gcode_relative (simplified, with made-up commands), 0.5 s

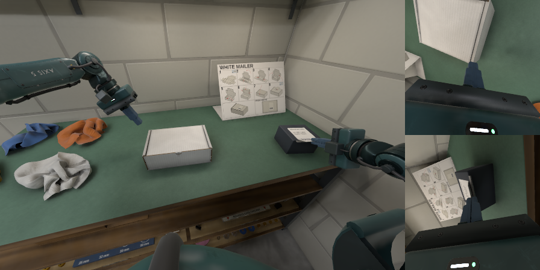R 395 -491 934, 87 -13 -48, -48 7 -88, 0. L 591 134 977, -1 -41 -91, 2 91 -41, 0. Base. Camera 114 -17 1245, 78 -16 -61, -20 -98 0

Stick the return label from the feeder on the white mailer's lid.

T1 G91 G1 X-1.8 Y0.3 Z30.7 A0.0 B0.0 C0.0 S0.1
